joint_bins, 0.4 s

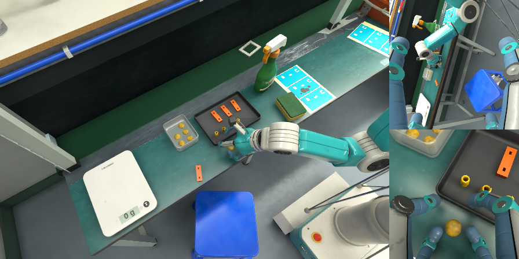R joints 14 -9 31 113 -33 -83 161, 409 -502 25, 29 -56 -78, -88 16 -44, 47, tips 0 -31 123, 30 0 123, 0 30 123, -30 0 123. L joints 54 35 -26 97 -65 87 -156, 402 61 295, -38 -80 -47, -82 53 -24, 126, tips 0 73 123, 73 0 123, 0 -73 123, -73 0 123. Torso joints 407. Camera 631 -283 683, -21 -43 -88, -85 53 -6

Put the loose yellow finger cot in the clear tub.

128 128 128 126 128 131 129 53 128 138 128 119 128 127 128 119 127 137 128 127 128 128 128 128 128 128 128 255 128 128 128 128 128 128 128 128 128 128 128 128 128
